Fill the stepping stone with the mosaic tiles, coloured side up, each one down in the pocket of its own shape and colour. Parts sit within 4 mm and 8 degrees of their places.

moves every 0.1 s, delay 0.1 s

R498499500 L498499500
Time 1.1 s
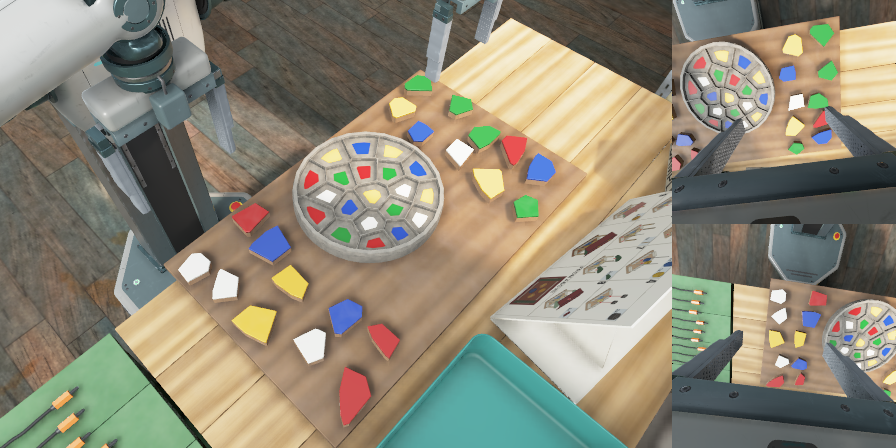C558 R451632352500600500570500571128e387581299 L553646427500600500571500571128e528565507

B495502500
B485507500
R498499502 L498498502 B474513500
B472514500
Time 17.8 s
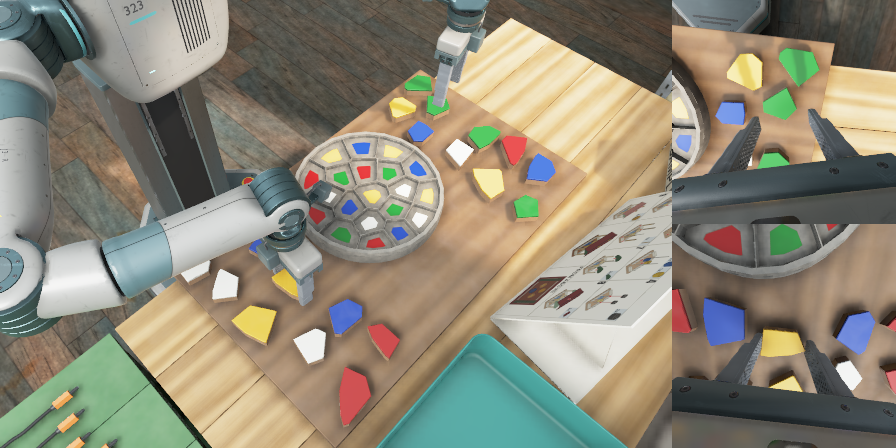C558 R481708348500600500564500423067e403638315 L562697460500600500551500586076e555632545

R518466515500482500500 L491506501500504500500
R530468523500472500500 L494504500
R541475531500462500500 L497501500500501500500
R549483537500455500500 L499500500
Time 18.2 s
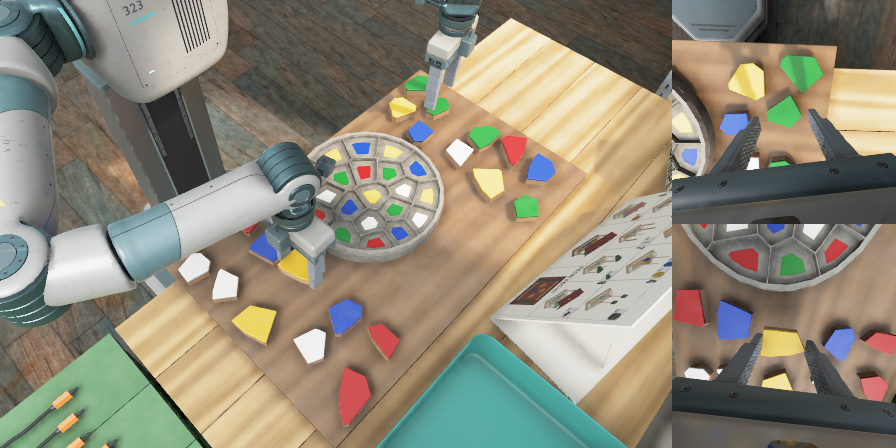C558 R487697352500600500577500436067e409632317 L558700461500600500556500583076e555633546

R553491540500451499500
R555496541500449499500
R554498541500448499500
R554499541500448499500
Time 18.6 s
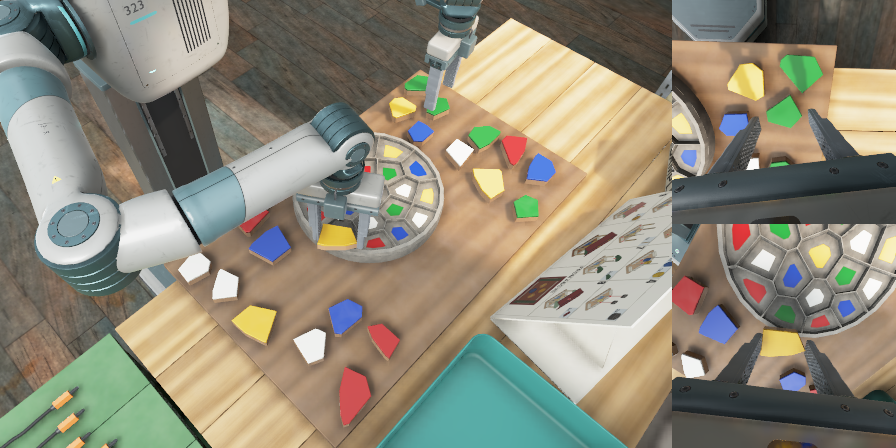C558 R505693366499600500599501486067e429630326 L558700461500600500557500582076e555633546

R554499541500448499500
R555499541500449499500
R555499541500449499500
R554500540500450498500
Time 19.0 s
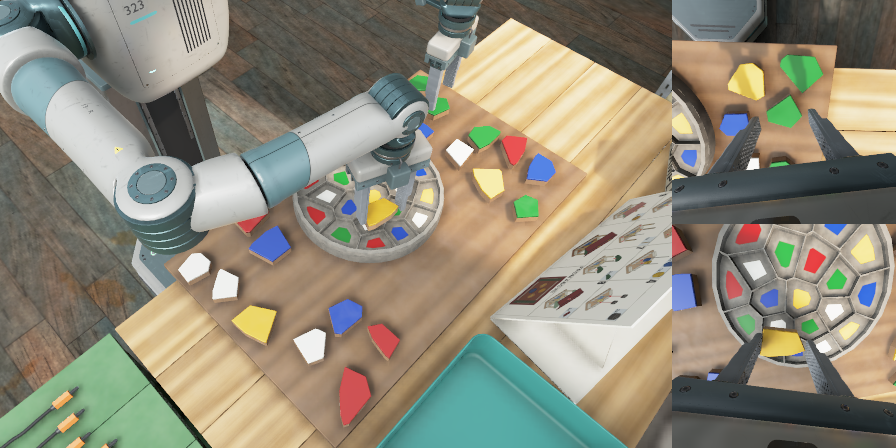C558 R521693378499600501592501539067e448630341 L558700461500600500557500582076e555633546

R549503537500454498500
R542505532499460498500
R530506523499471499500
R519505514499481499500
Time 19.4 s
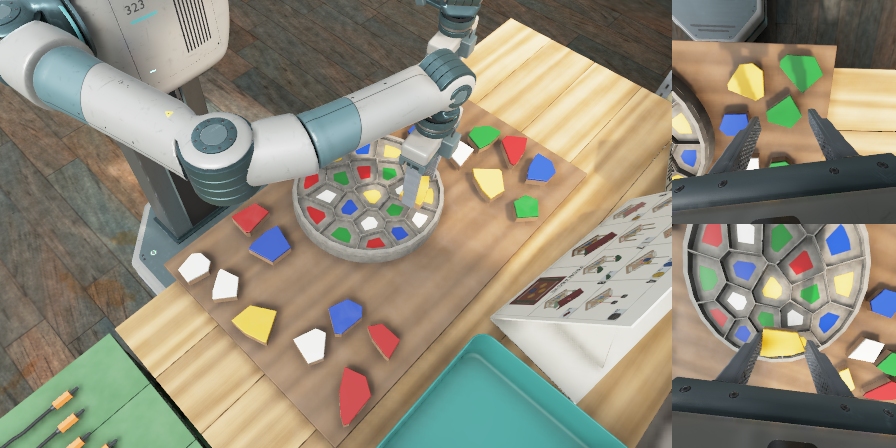C558 R542694393499600501551500586067e463630360 L558700461500600500557500582076e555633545

R508503506500491499500
hold
hold
hold
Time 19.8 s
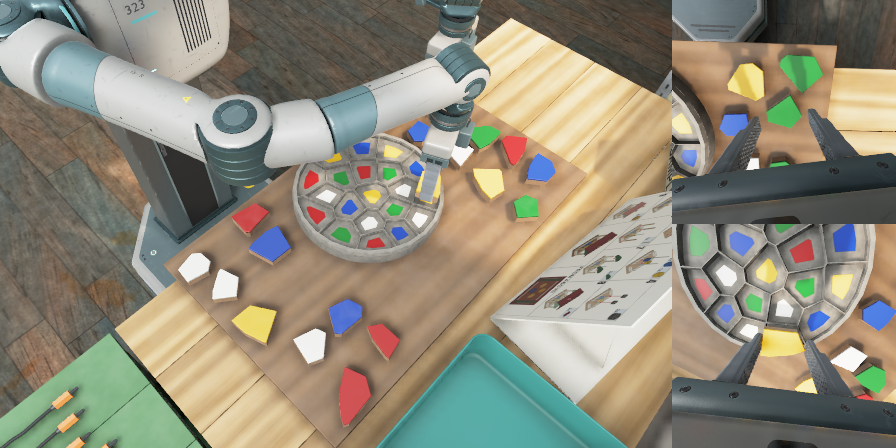C558 R547696397500600500536500593067e467630366 L558700461500600500557500582076e555633545

R499498500500500500500
hold
hold
R499502501 L498504500
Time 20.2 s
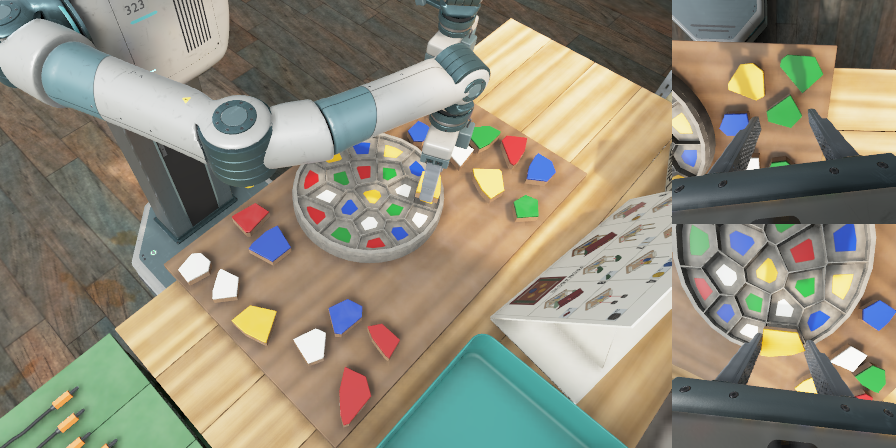C558 R547696397500600500535500594067e467630366 L558700461500600500557500582076e555633545

R499506501 L498509500
R500511502 L498516501500501500500
R499513501 L499519501
R499513501 L499517501
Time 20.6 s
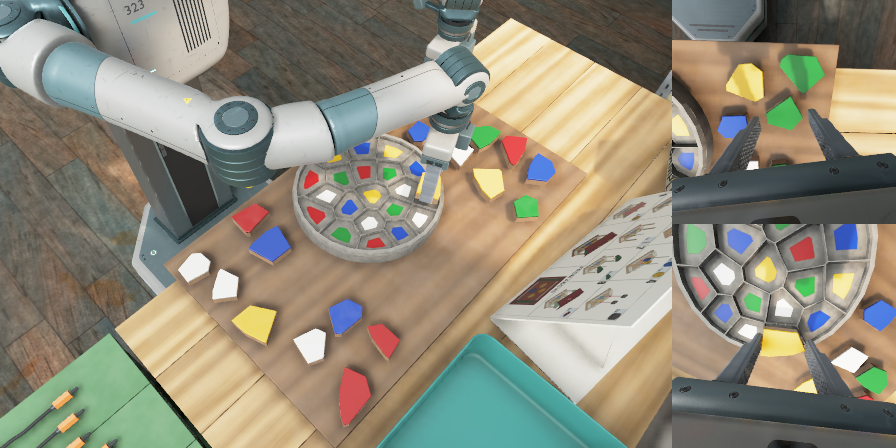C558 R547698397500600500535500594067e467632367 L558703461500600500557500582076e555634545

R498511500 L499513500
L498507499
R498503500500500500510 L498503500500500500460
R498500500500500500506 L498500500500500500460
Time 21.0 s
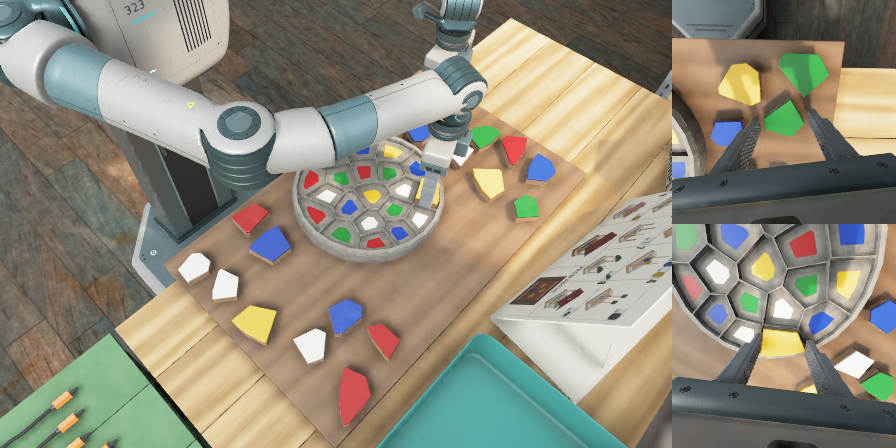C558 R547702397500600500535500594067e467634367 L558709461500600500557500582076e555635545

L499499500500500500460
L499499500500500500490
R499498500 L499498500500500500490
R499495500 L499493500500500499490
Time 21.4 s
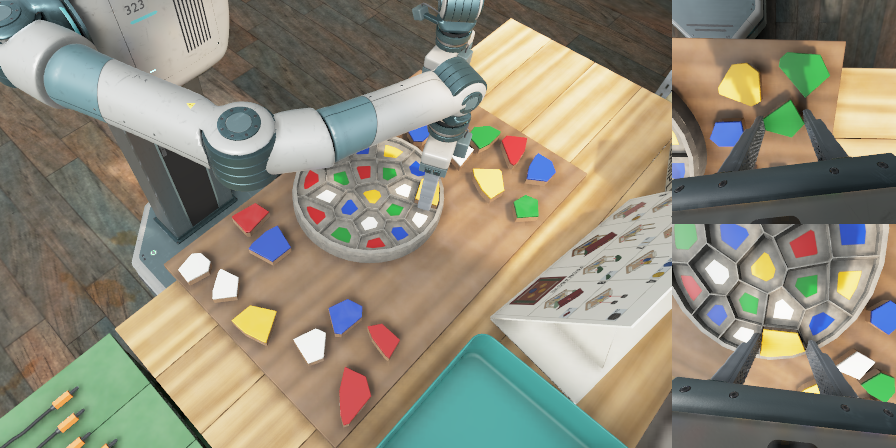C558 R547703397500600500535500594073e467634367 L558709461500600500557500582061e555636545

R499491500 L498487500
R498486500 L497477498
R498483499500500499494 L494470494500499500500
R496483495500503499500 L489465484e508488482
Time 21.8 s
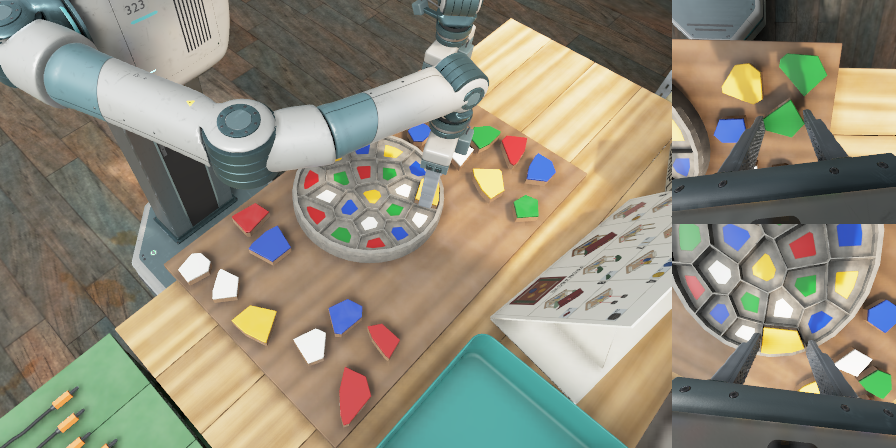C558 R547700397500600500535500594071e467633367 L558704461501600500557500582061e555635545

R494486489500508500500 L484467475
R489491474500518500500 L479475466501499500500
R483495459500528500500 L475484461500498500500
R478498444500538500500 L474492458500498500500
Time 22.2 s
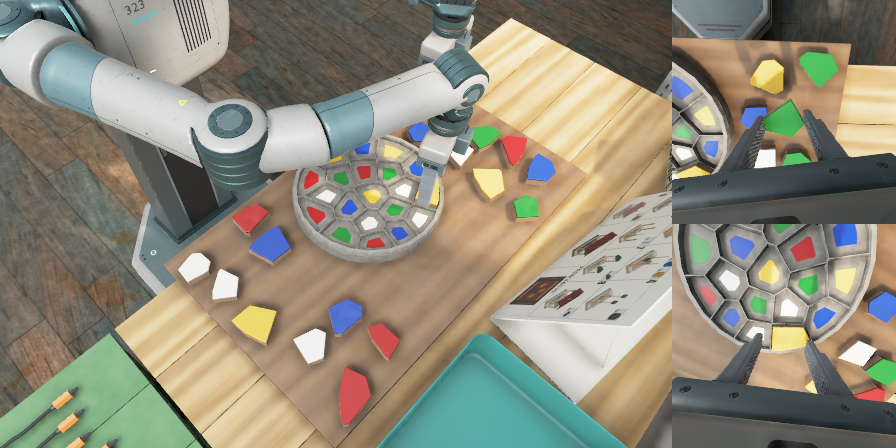C558 R545696392500600500547500588067e466630364 L553694452500600500556500583061e558631538

R473499434500545500500 L472496457
R472499429501549500500 L472498457500498500500
R471499427500551500500 L472499457e508499450
R471499427500551500500 L473499457500498500500e506498450
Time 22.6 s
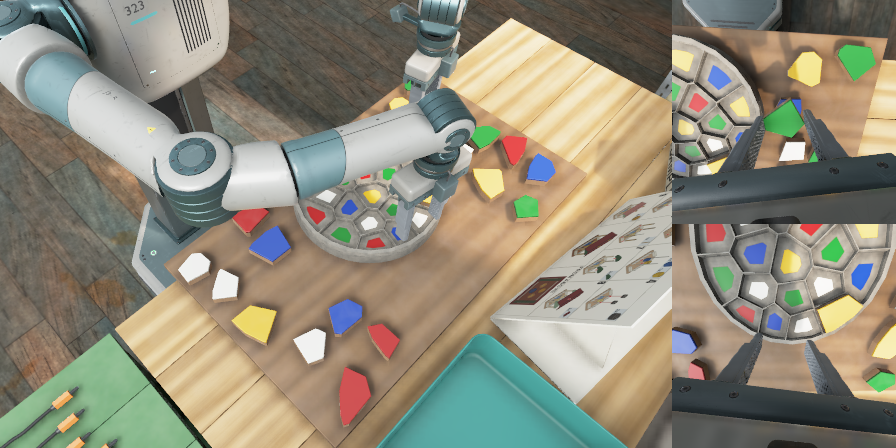C558 R537696370500600500585500552067e456630350 L544693437500600501554499584061e562631521

R471499427500551500500 L473499457e504497450
R471500427500551500500 L473499458499498500500
R471501428500550500500 L473500458
R473506435500546500500 L475502461499498500500
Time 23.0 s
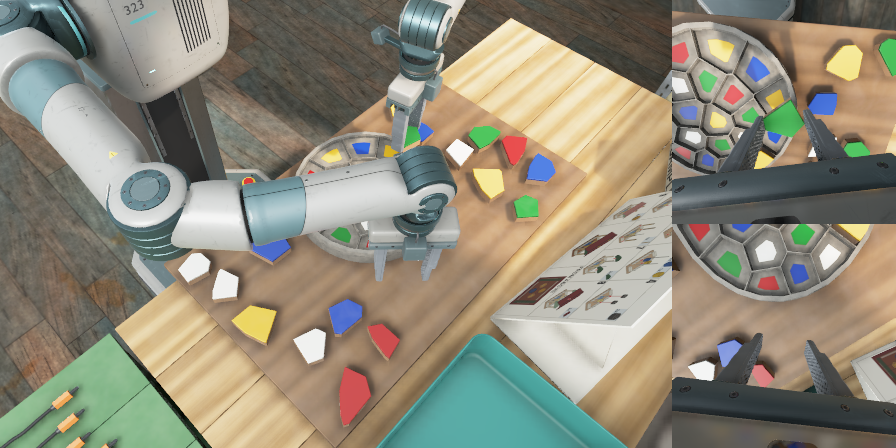C558 R528696344500600500600500494067e444630337 L535693422500600500553500585061e564630503

R477510443500540500500 L479504466
R483511459500529500500 L484505476500499500500
R489509474499518500500 L490504485
R494505488499509500500
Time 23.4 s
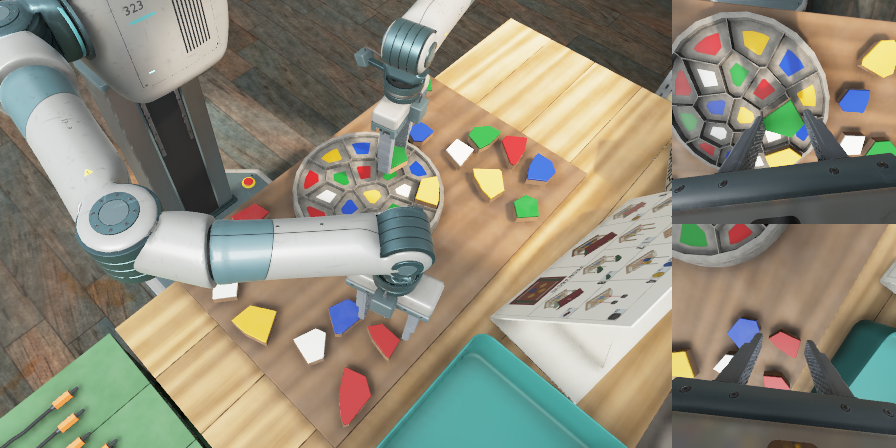C558 R521699325500600501587500451067e436632331 L528695411500600500551500586061e563631489

L498500498
hold
hold
R499500501
hold
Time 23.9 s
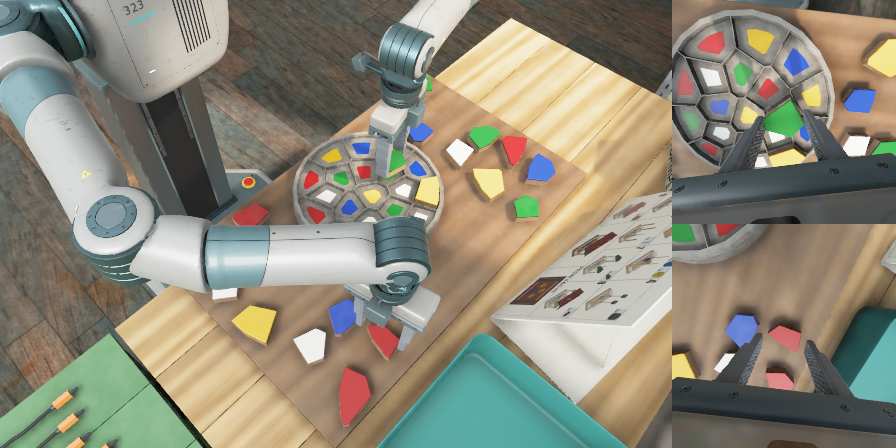C558 R520700323500600500584500446067e435633330 L528696410500600500551500586061e563631487

R499500502
hold
hold
R499499501
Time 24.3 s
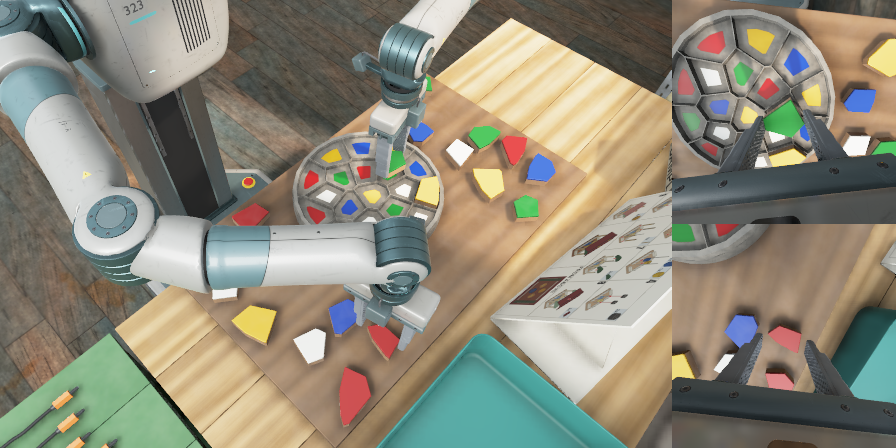C558 R520701324500600500585500447067e435633330 L528696410500600500551500586061e563631487

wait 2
R499504500 L499502501
R499509499 L499506501
R499516499 L499511501
R499518499 L499513501
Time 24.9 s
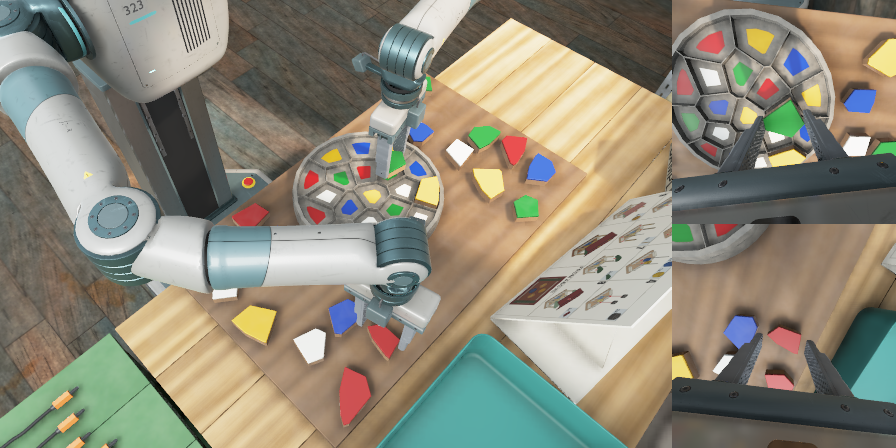C558 R520702324500600500585500447067e435634330 L528697410500600500551500586061e563632487

R498517500 L499513501
R498513500 L499511501
hold
R499503501500500500460 L498503500500500500510
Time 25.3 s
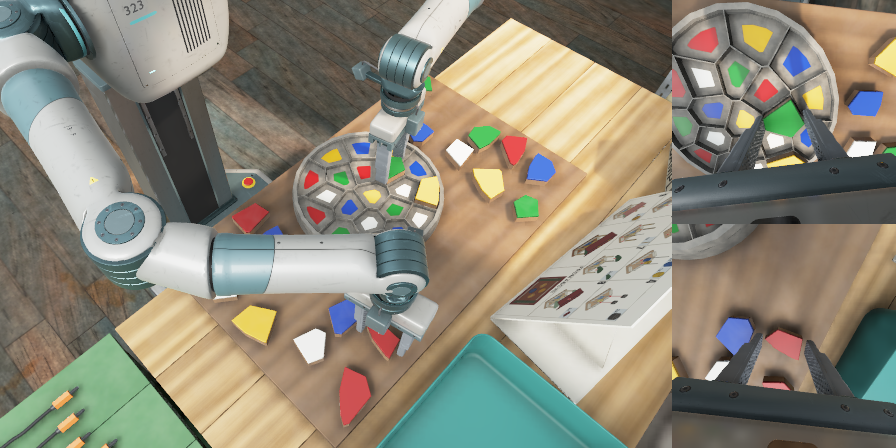C558 R520708323500600500585500447067e435637331 L528701410500600500551500586061e563635487

R499500501500500500460 L499500500500500500504
R499499501500500500460
R499499501500500500490
R499498501500500500490
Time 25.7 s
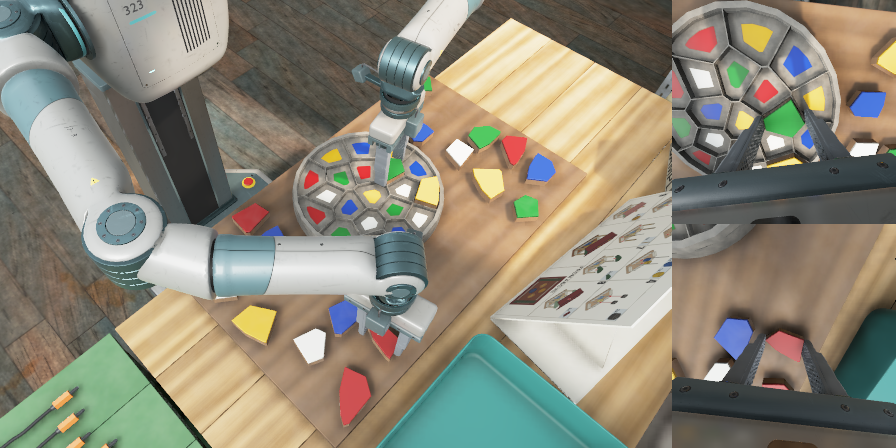C558 R520709323500600500585500447058e435637331 L528702410500600500551500586065e563635487

R499494501500500500490 L498496501
R499487501 L498492501
R498477502500498499500 L498486501
R498470506500496499500 L499483500500500500497
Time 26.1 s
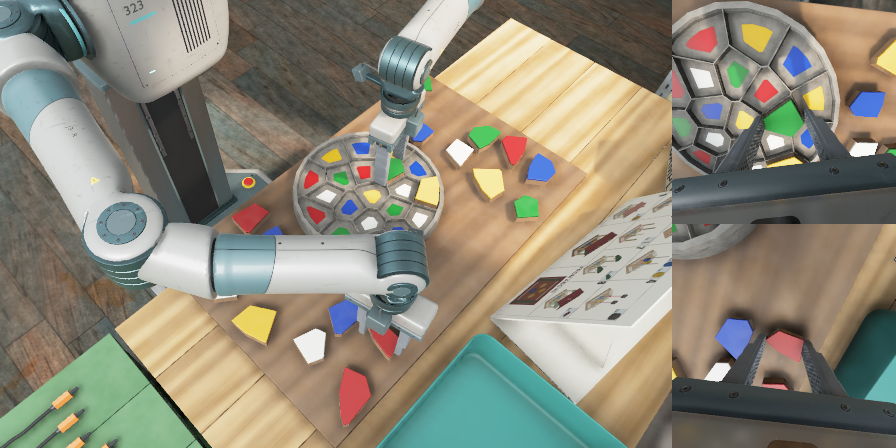C558 R521708324500600500585500447058e435637331 L528702410500600500551500586065e563635487

R497466513500490500500 L501483501500503500500
R498467521500485500500 L505485502500507500500
R498475530500480500500 L513491506500517500500e502494509
R498483535500476500500 L521495510500526500500e502497515
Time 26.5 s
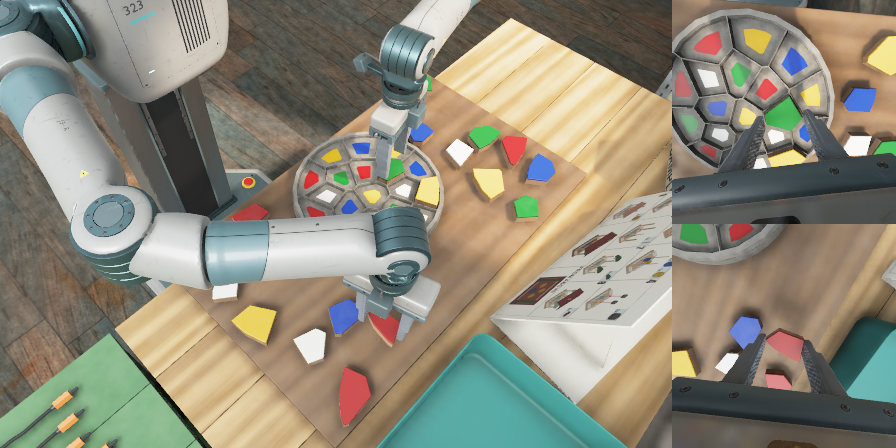C558 R520697327500600500589500455058e434631330 L529696410500600500554500584062e563632488

R497492538500474501500 L528498513500536500500e503499521
R497496538501473501500 L533499516500543500500e503501525
R497498539501473500500 L536499517500547500500e502500526
R497499538501473500500 L538499517500548500500
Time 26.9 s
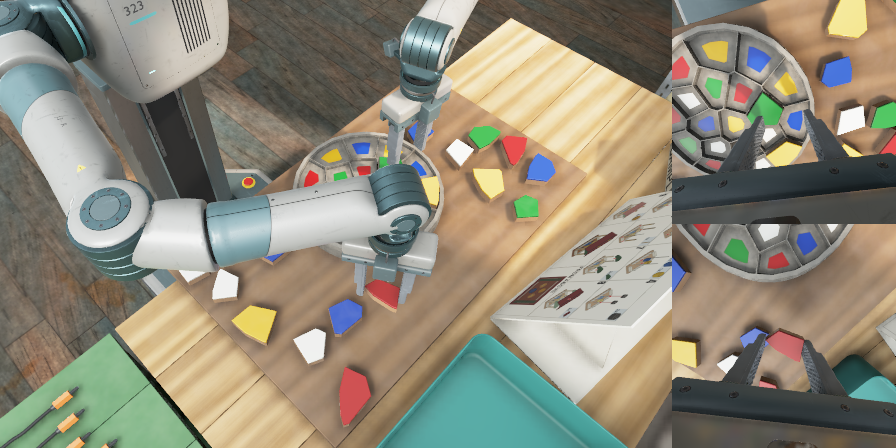C558 R520693339500600499599500483058e435629330 L537695414500600500581500559062e564631495

R497499539500473500500 L537499517500549499500
R497499538500473500500 L537499517500549499500
R497500538500474500500 L537500517499549499500
R497500537501474500500 L536501516500548500500
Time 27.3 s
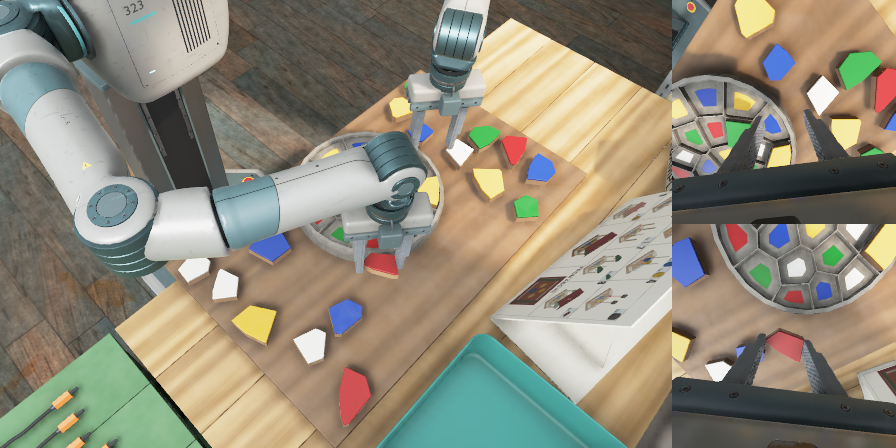C558 R519693352500600500599500516058e436629331 L551695420500600500600500505062e564631504

R497502535501476500500 L533506515500544500500
R497504530501479500500 L529510513500538500500e500502512
R497506521500485500500e506507503 L520512510500528499500e499503508
R498505513500490500500e506504504 L513510506500518499500
